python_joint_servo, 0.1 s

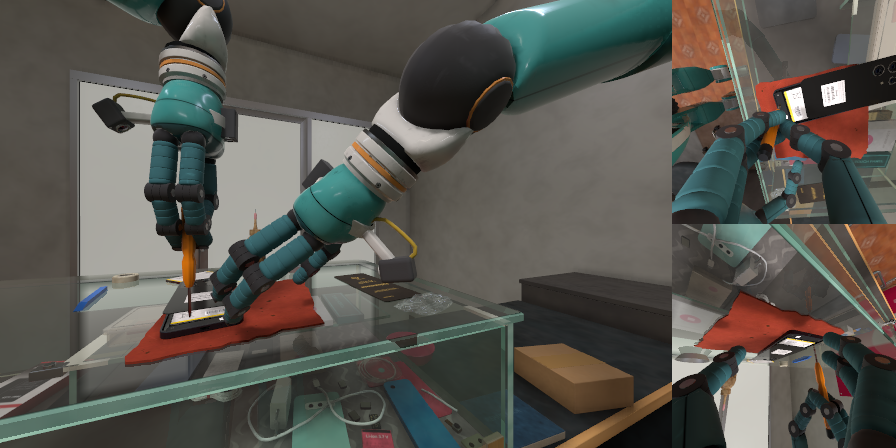R joints 113 71 -102 136 50 -41 -16, 439 -64 47, 56 46 -69, -64 77 0, 85, tips 0 -51 145, 12 51 147, -12 51 147. L joints 123 38 -94 81 -59 84 52, 466 14 102, -1 0 -100, 98 -20 -1, 0, tips 0 4 145, 12 -6 147, -12 -4 146. Torso joints 483. Base. Head -22 0. Camera 192 -34 112, 92 -38 0, -38 -92 0
right.servo_j([1.979, 1.233, -1.779, 2.373, 0.877, -0.717, -0.280])
right.gripper.move(0.085)
right.move_thumb(0.000, -0.051, 0.145)
right.move_index(0.012, 0.051, 0.147)
right.move_middle(-0.012, 0.051, 0.147)
left.servo_j([2.146, 0.665, -1.638, 1.411, -1.037, 1.466, 0.901])
left.gripper.move(0.000)
left.move_thumb(0.000, 0.004, 0.145)
left.move_index(0.012, -0.006, 0.147)
left.move_middle(-0.012, -0.004, 0.146)
torso.move(0.483)
base.move(0.000, 0.000, 0.000)
head.move(-0.391, 0.001)

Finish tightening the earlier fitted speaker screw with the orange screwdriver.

right.servo_j([1.977, 1.232, -1.780, 2.371, 0.877, -0.716, -0.280])
right.move_thumb(0.000, -0.052, 0.146)
left.servo_j([2.182, 0.679, -1.702, 1.428, -0.998, 1.432, 1.330])
left.move_thumb(0.000, 0.002, 0.144)
left.move_index(0.012, -0.003, 0.146)
left.move_middle(-0.012, -0.003, 0.145)
